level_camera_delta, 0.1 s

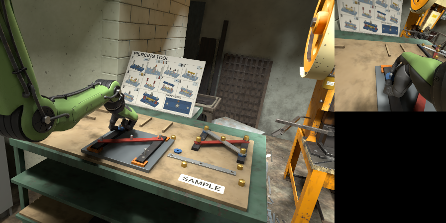R -136 393 846, -23 95 23, 78 3 62, 12, tips 18 27 107, 18 64 108, 6 45 63, -11 43 55. Base. Camera 427, 3 34 94, 99 -10 0

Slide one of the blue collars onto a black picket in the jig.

R500500500500500500488t499508496i501490495m500500500r500500500
